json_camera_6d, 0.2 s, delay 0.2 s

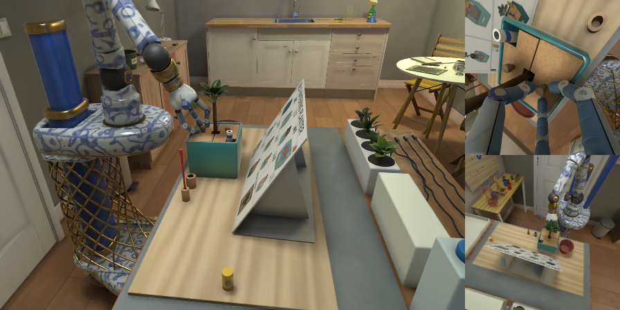R -103 -95 1056, 45 73 50, -87 24 44, 25, tips 0 -21 146, 18 10 146, -18 10 147. Base. Camera 583, -2 -88 -48
{"arm": {"position": [-0.103, -0.095, 1.056], "rotation": [-0.203, 0.637, -0.744, -0.868, 0.235, 0.438], "gripper": 0.025, "thumb": [0.000, -0.021, 0.146], "index": [0.018, 0.010, 0.146], "middle": [-0.018, 0.010, 0.147]}, "base": [0.000, 0.000, 0.000]}

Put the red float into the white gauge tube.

{"arm": {"position": [-0.106, -0.102, 1.052], "rotation": [-0.187, 0.696, -0.693, -0.840, 0.253, 0.481], "gripper": 0.026, "thumb": [0.000, -0.021, 0.146], "index": [0.018, 0.011, 0.147], "middle": [-0.017, 0.010, 0.147]}, "base": [0.000, 0.000, 0.000]}
